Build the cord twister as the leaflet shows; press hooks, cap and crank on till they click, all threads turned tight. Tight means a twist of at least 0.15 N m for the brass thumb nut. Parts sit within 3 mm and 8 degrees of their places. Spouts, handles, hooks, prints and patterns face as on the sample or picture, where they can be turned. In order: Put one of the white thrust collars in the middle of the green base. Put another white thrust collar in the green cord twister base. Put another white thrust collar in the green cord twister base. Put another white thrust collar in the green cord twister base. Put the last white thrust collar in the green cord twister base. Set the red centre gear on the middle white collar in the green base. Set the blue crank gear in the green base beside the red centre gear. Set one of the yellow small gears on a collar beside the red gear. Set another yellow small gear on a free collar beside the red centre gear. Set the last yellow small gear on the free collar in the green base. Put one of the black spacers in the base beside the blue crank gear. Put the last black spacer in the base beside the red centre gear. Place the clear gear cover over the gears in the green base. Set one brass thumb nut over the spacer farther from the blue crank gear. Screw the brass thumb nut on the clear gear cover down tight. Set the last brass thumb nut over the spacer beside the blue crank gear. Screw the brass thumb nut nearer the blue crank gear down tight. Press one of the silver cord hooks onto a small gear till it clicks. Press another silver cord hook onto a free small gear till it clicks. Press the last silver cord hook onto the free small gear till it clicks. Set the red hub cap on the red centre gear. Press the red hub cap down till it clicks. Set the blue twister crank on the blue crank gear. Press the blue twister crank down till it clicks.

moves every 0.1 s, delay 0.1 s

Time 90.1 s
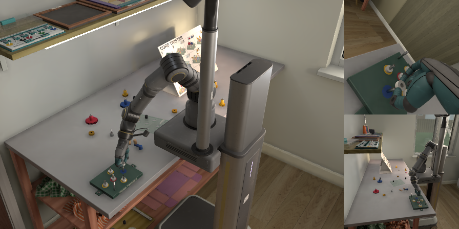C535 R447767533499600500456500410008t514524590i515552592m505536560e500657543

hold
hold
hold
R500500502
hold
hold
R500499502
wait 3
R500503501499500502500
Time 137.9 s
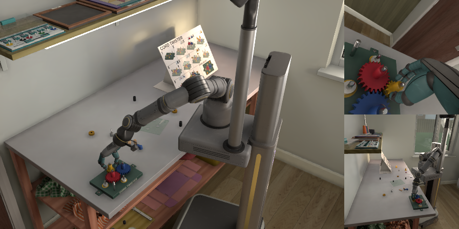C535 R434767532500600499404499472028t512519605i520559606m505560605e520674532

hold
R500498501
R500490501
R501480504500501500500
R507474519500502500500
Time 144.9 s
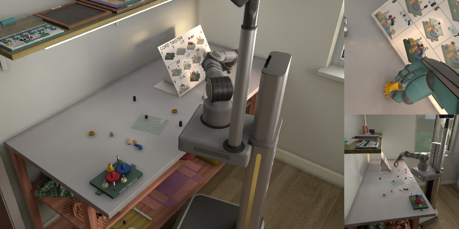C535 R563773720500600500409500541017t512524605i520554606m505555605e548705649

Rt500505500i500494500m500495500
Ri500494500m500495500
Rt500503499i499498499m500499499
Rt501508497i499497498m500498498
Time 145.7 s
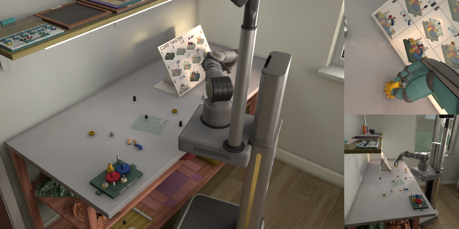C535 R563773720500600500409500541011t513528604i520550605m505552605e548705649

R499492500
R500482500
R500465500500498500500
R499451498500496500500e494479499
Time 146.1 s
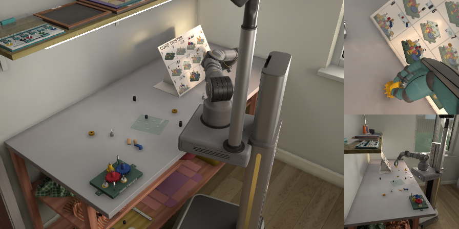C535 R563768720500600500408500540010t513528604i521550605m505552605e547702649

R492442493500493500500
R483443484500491500500
R470456472500488500500
R459472462500487500500
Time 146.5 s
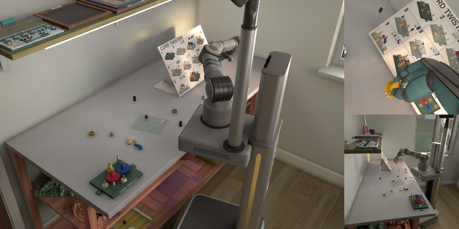C535 R559750716500600501405500532010t513528604i521550605m505552605e540692647

R452487454499486500500e442478480
R448495451499487500500e441484476
R448499450499487500500e445484471
R448500450499487500500e453476466
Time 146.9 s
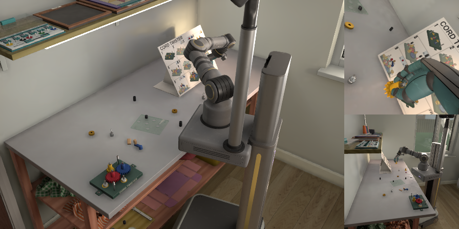C535 R543747701500600501401500517010t513528604i521550605m505552605e520685639

R448500449499486500500
R448500449499486500500
R448501449499486500500
R448501450499487500500e466485456
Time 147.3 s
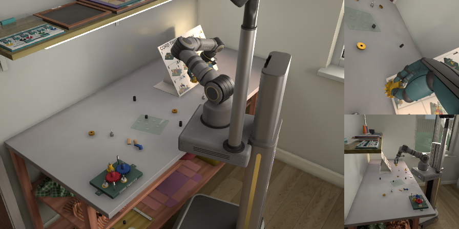C535 R524746681500600501400500500010t513528604i521550605m505552605e507677626

R448501450499487500500e468488453
R449500450499487500500e472489451
R449500450499486500500e477489449
R450500451500486500500e482489449
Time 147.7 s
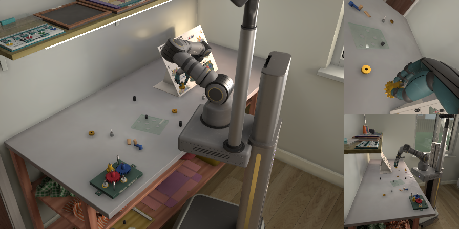C535 R507747665500600501401500484010t513528604i521550605m505552605e498672610

R449500451500487500500e486490448
R449499451499487500500e490490448
R449500451499487500500e494491448
R450500451499487500500e497493449
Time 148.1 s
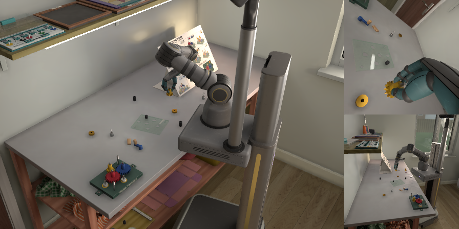C535 R490747648501600501405501470010t513528604i521550605m505552605e494669592

R452500449500488500500e501494449
R454499447500489500500e505494449
R458499444500491500500e510493449
R462499442499494500500e515493449
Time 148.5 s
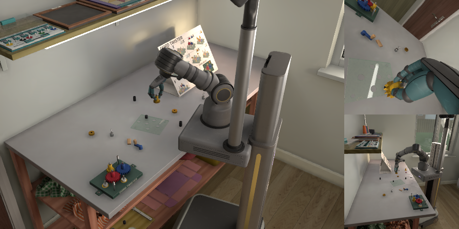C535 R475747630501600501409501458010t513528604i521550605m505552605e495667574

R467500439499496500500e520493448
R470500437e525494448
R473500435e530494449
R475499435e533495452
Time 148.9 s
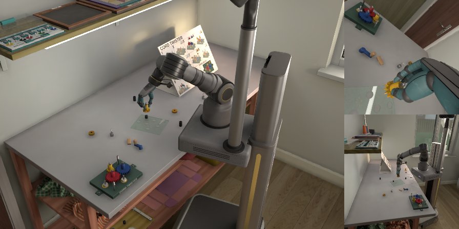C535 R466747611501600501410501456010t513528604i521550605m505552605e503665557

R475499435e535497456
R475499435e536499460
R475500435e536501465
R475500434e535503469
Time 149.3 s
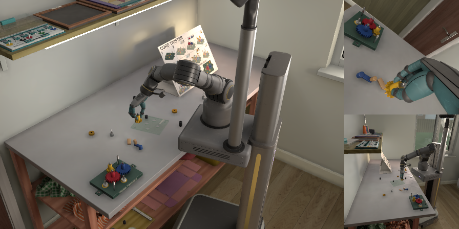C535 R458747589501600501410501456010t513528604i521550605m505552605e515664543

R475499434e532504473
R476499435e529506477
R475499435e525507480
R475500435e521508483
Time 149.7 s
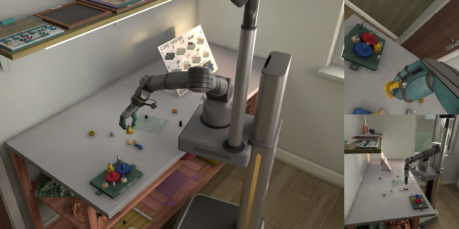C535 R450747566501600501410501456010t513528604i521550605m505552605e525666535

R475499435e517510485
R475500435
R475499435
R475500435e505515489
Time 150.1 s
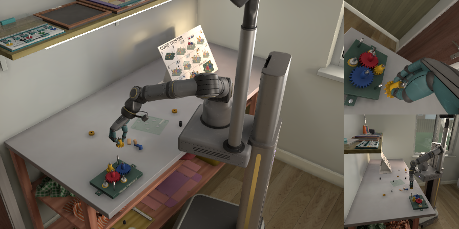C535 R441747544501600501410501456010t513528604i521550605m505552605e530670530

R475501435e501519489
R476504436e497523489
R477515441e492527490
R480526449
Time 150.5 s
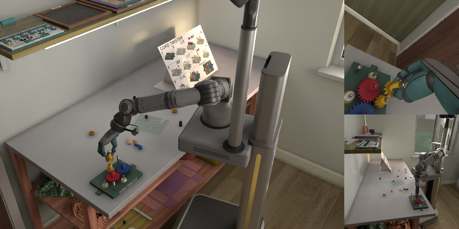C535 R433748522501600501410501456010t513528604i521550605m505552605e529677527

R487533466
R493532483
R498522495
R499511501500500501500
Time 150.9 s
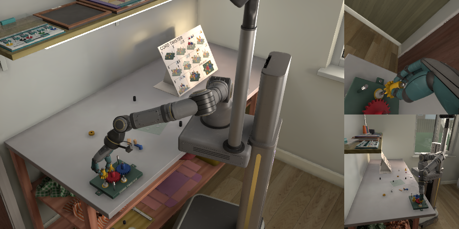C535 R430758513501600500410501456010t513528604i521550605m505552605e525684525

hold
R500500502
hold
hold
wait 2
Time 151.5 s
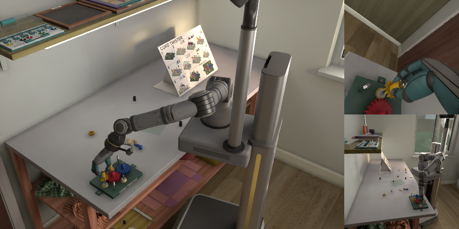C535 R430759513500600501410501456010t513528604i521550605m505552605e525685525

hold
Rm500494497
R501499501
hold
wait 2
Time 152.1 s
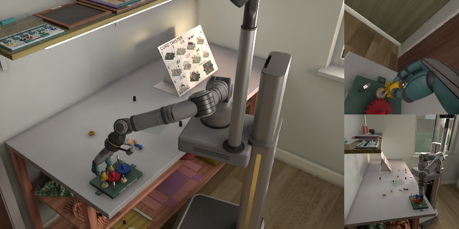C535 R430759513500600501410501456010t513528604i521550605m506552605e526684525

R500502501499501500500
R501505502499503500500
R501507502498504500500
R501508501
R500510501499502500500
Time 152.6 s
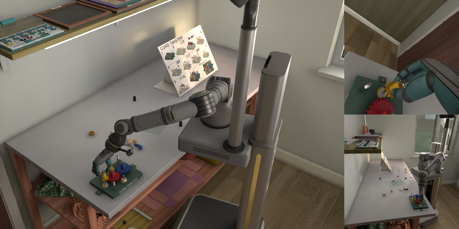C535 R431761513500600499409500459010t513528604i521550605m506552605e526685525

R500513501e498510498
R500515501
R501514501
R500509501
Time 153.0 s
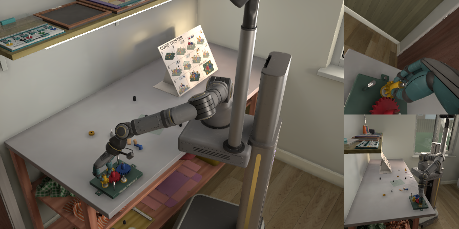C535 R431766513500600499408500460010t513528604i521550605m506552605e525688524

hold
R500501501
R500500501
hold
hold
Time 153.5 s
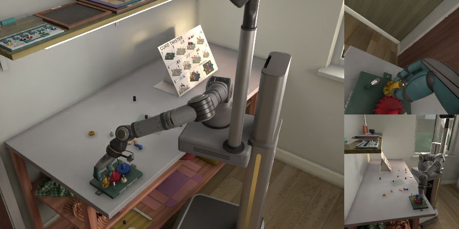C535 R431767513500600499408500460010t513528604i521550605m506552605e525689524

Rt501508498i499496499m499496499
Rt500502500i500499500m500499500
Rt500499500i500501500m500501500
Rt500499500i500501500m500501500
Rt500498500i500502500m500502500
Rt500498500i500503500m500503500
Rt500494500i500508500m500507500
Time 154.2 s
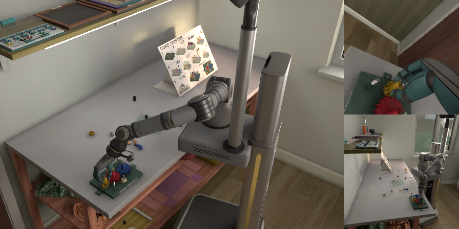C535 R431767513500600499408500460016t512525605i521552606m505554605e525689524

Rt500493500i500508500m500507500
Ri499506500m500504500
hold
hold
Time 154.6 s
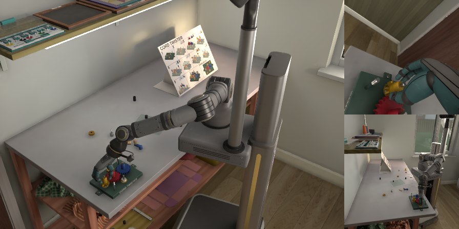C535 R431767513500600499408500460029t512518605i520560606m506560605e525689524

hold
R500497501
R500489503
R502479508499501499500
R507472524498503498500
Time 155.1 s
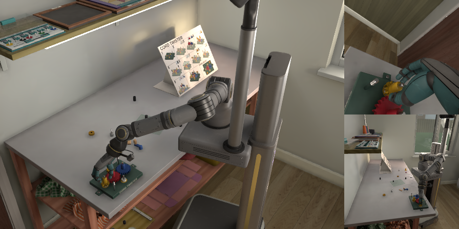C535 R431763514501600498408500460029t512518605i520560606m506560605e525687524

R512472540497506496500e507475505
R516481555496508495500e504477507
R519491561496509495500e501481507
R521499565496509495500e496484509
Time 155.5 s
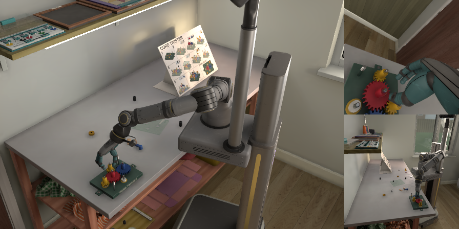C535 R435757529505600494406503467029t512518605i520560606m506560605e527679527

R523502566496509494500e492486510
R524502566496509494500e489488511
R525502565497509494500e487489512
R526500564497510495500e487490512
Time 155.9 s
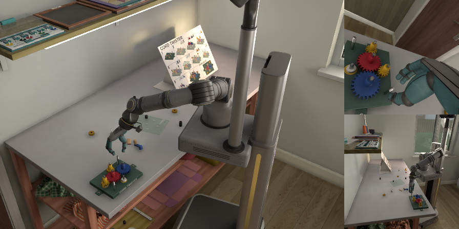C535 R443758550510599489403507477029t512518605i520560606m506560605e524674530

R527499564498510495500e485491513
R528497564498510495500e484492514
R529496563498509495500e482492517
R531495562498509496500e481493518
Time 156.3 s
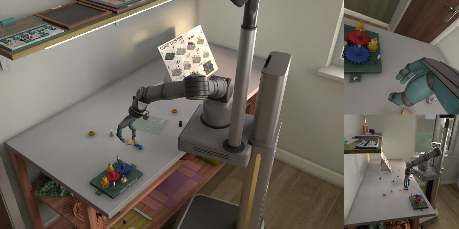C535 R452757571514598485401512488029t512518605i520560606m506560605e518671535

R532495561498510496500e479494520
R533495561498510496500e477496522
R534495560498510496500e475497525
R535496559499510496500e475498527
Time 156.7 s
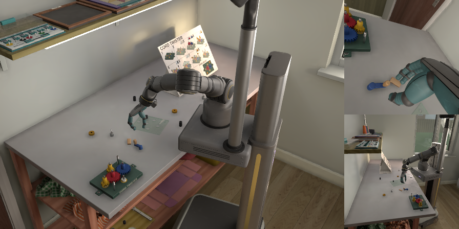C535 R465756594516597480401516500029t512518605i520560606m506560605e511669542

R537496559499510496500e474499530
R538497558500510496500e474501533
R539498557500510496500e474502536
R541498555501511496500e476503539
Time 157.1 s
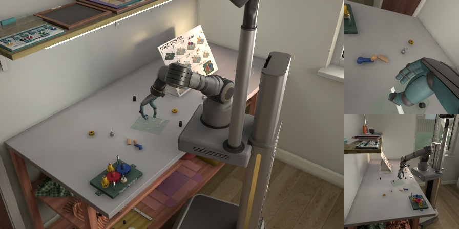C535 R476755611517596478403520510029t512518605i520560606m506560605e502669553

R543498554501511497500e477503541
R545498552501512497500e480504545
R547499551502512498500e482505546
R549499548503512498500e486504547
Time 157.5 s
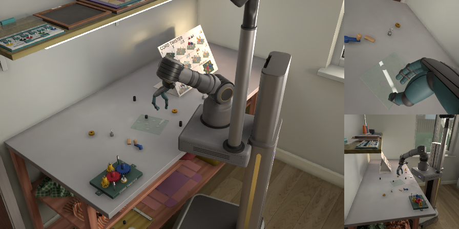C535 R492754631517596477406523525029t512518605i520560606m506560605e495670567

R551499545503512498500e490504548
R554499542504513499500e494503548
R556500539505513499500e498504550
R559500536506514500500e501503550
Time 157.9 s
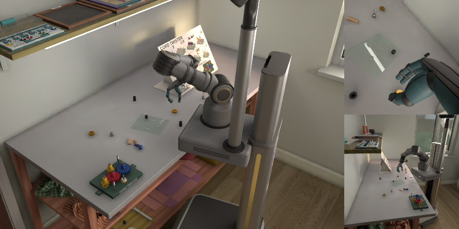C535 R510754645514597479411522540029t512518605i520560606m506560605e492671584

R560500533506514500500e505503552
R562501530506515501500e510503554
R562502528507515501500e515503554
R563504526508515502500e520504555
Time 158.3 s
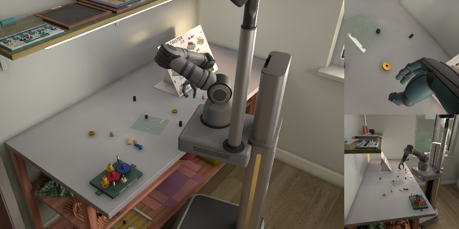C535 R530755656509598484419517556029t512518605i520560606m506560605e494672602

R563505525508516502500e525505555
R564507524508516502500e531507555
R563509523508517502500e536508553
R563512521509517502500e540510550
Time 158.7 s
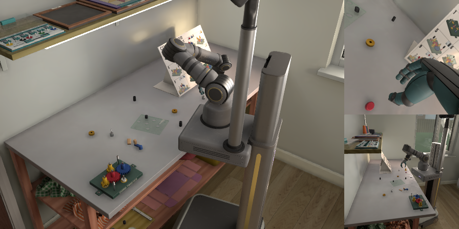C535 R549757663505599491429510569029t512518605i520560606m506560605e504674621

R559514520509516502500e541512545
R548515516507513502500e535512535
R534515511505510502500
R518510506
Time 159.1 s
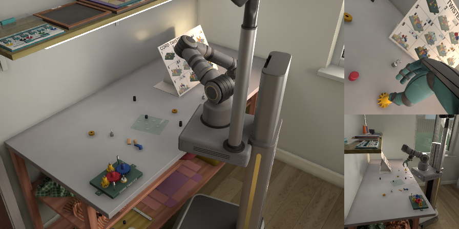C535 R566762669501600498441502581029t512518605i520560606m506560605e516678634

hold
hold
hold
hold
hold
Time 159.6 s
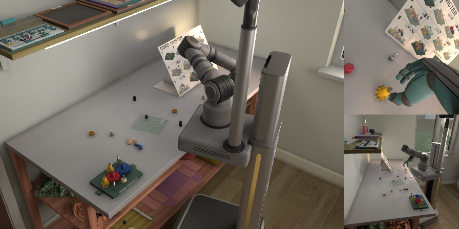C535 R568763670500600500443500582029t512518605i520560606m506560605e518679636

hold
R499500500
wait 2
R499506500
R499512500
R499520500
R499524500
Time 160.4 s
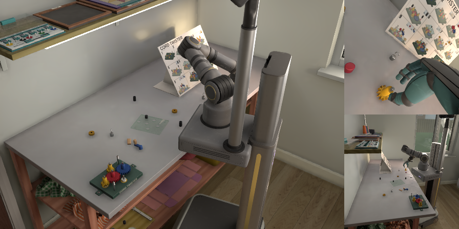C535 R568767670500600500443500582029t512518605i520560606m506560605e519681637

R500523500
R500518500
R500510500
hold
